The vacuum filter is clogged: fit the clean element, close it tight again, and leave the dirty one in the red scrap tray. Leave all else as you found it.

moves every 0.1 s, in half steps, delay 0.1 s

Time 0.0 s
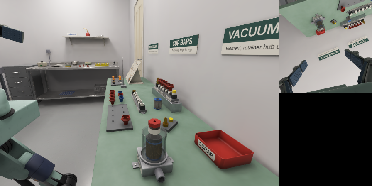C517 R441494313590530532470488595138e336432356

hold
R516500508498502504500
R541502517494504512500e480510505
R541504519494504514500e462518491
R518500509e449524473
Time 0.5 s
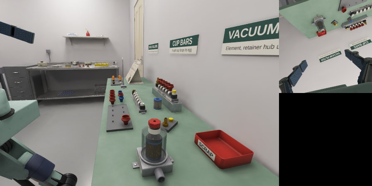C517 R446494315588536530472488595138e335432356

R502498500e445528464
R500500498e445532460
Re447536458
Re449538457
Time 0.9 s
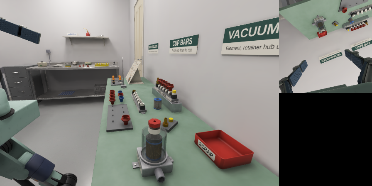C517 R447494315588538529473488596138e324438349

Re453538457
Re457538455
Re461540457
Re465540457
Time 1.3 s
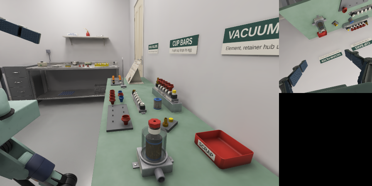C517 R447494315588538529473488596138e313446339

Re469540459
Re473540461
Re477540461
R516502506498502506460e501508472
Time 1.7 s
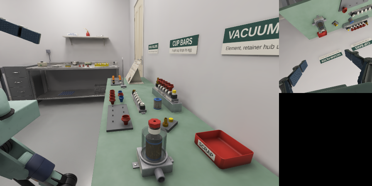C517 R447494316588538529473488596138e306455330

R555504522493508524460e562432506
R591508541487512540460e619378542
R605512549485514546460e654370567
R603514547487516548460e668390579
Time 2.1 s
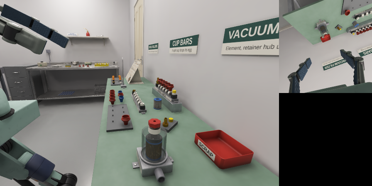C517 R461496321579557521481490598106e318444331

R601516545490516552461e678418563
R605522547490516554500e687444536
R603526543492518554500e693470528
R595526539493518550500
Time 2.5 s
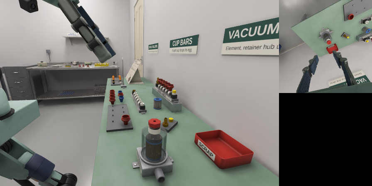C517 R483500331551586507497494600060e357425343

R573526530497512536500
R549522519499508522500e601512527
R534514513500506516500e579516534
R537514517500504516500e577522538
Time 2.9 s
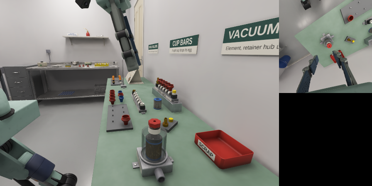C517 R497505336527596501507497600060e390426349

R540520513499506518500e585530538
R551536517499508524500e611548545
R559560522501510532500e640576550
R549570519501508526500e615574543
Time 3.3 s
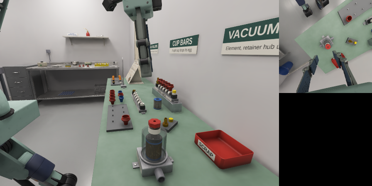C517 R507511340510599500512499599060e411433358

R522560507500504514500e559546524
R502530500
R500512500500500500500
hold
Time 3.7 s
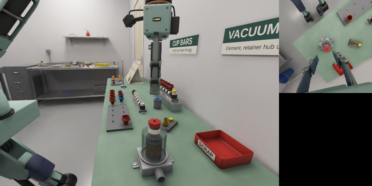C517 R512521342500600500515500599060e427444364

R500500500
R500500498
R500520502
R500546506
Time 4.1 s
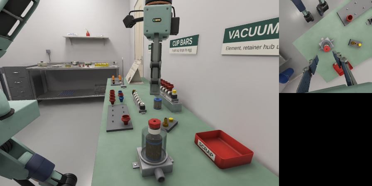C517 R512522342500600500515500599060e427444364

R502574510500498500500
R502594508
R502590504
R500574502
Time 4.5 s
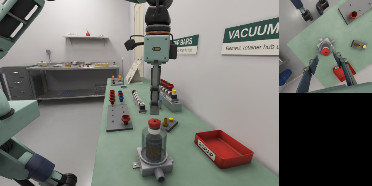C517 R512539344499600500514500599060e430446366

R500550500
R500534500
R500516500
R500506500
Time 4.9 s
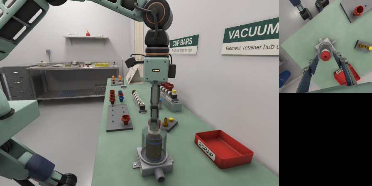C517 R512549344500600500514500599060e433449367

hold
R500500500500498500500
hold
hold
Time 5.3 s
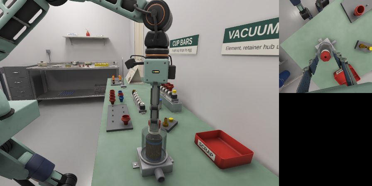C517 R512549344500600500513500599060e433450367

R500502500
R500504500500500500465
hold
hold
hold
